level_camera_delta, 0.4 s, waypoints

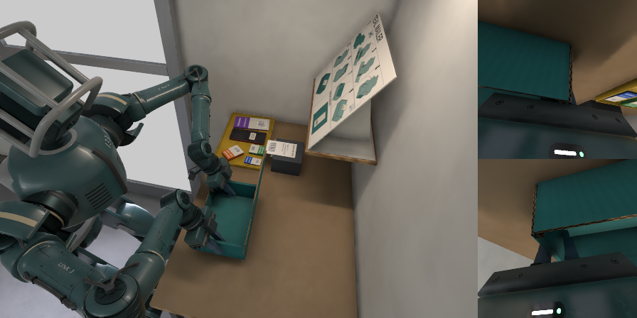R -58 794 409, 53 84 -15, 20 4 98, 22. L -24 817 631, 49 87 -10, 21 0 98, 10. Base. Camera 1637, 0 72 70, 100 0 0

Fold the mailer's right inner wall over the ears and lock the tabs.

R498510501505501501487 L500514499499500497498 B500500500
